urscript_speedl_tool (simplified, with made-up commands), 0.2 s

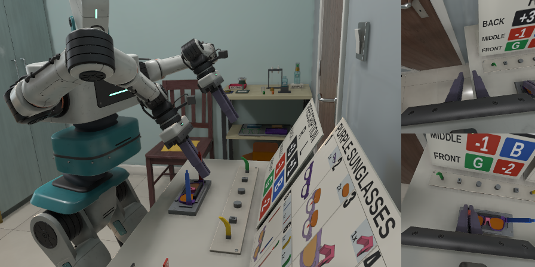R -11 389 886, 50 86 -12, -23 0 -97, 4. L 95 286 1096, 48 87 -13, -25 -1 -97, 27. Base. Camera 438, -2 29 96, 100 6 0

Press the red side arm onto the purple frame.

right: speedl(in_tool([-0.006, -0.001, 0.013, 0.00, 0.00, 0.00]), a=5)
right: rq_move(255)
left: speedl(in_tool([0.000, 0.000, 0.000, 0.00, 0.00, 0.00]), a=5)
left: rq_move(201)
set_base([0.000, 0.000, 0.00])
